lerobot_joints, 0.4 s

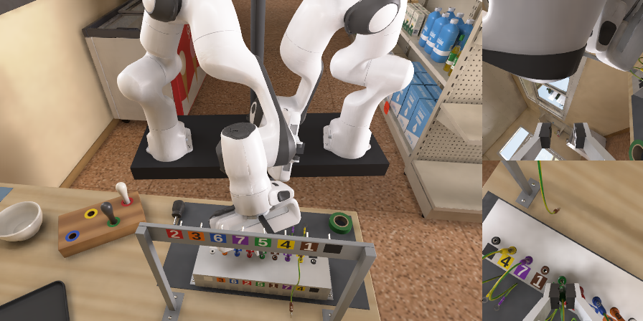R joints 64 28 -29 122 34 11 -15, 611 -22 100, 39 17 -90, 39 -92 0, 7. L joints 30 27 42 147 -101 130 91, 380 80 193, 85 33 41, 47 -15 -87, 26. Camera 977 -63 696, -75 -1 -67, 1 100 -2
{"right_j1.pos": 64.0, "right_j2.pos": 27.6, "right_j3.pos": -29.4, "right_j4.pos": 121.7, "right_j5.pos": 34.0, "right_j6.pos": 11.0, "right_j7.pos": -15.0, "right_grip.pos": 9, "left_j1.pos": 29.8, "left_j2.pos": 26.6, "left_j3.pos": 42.1, "left_j4.pos": 147.1, "left_j5.pos": -101.2, "left_j6.pos": 130.2, "left_j7.pos": 91.4, "left_grip.pos": 32}

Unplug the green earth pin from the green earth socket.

{"right_j1.pos": 68.2, "right_j2.pos": 15.5, "right_j3.pos": -35.0, "right_j4.pos": 125.3, "right_j5.pos": 23.8, "right_j6.pos": 18.2, "right_j7.pos": -18.0, "right_grip.pos": 0, "left_j1.pos": 33.8, "left_j2.pos": 32.1, "left_j3.pos": 38.9, "left_j4.pos": 140.9, "left_j5.pos": -104.8, "left_j6.pos": 135.8, "left_j7.pos": 94.5, "left_grip.pos": 32}
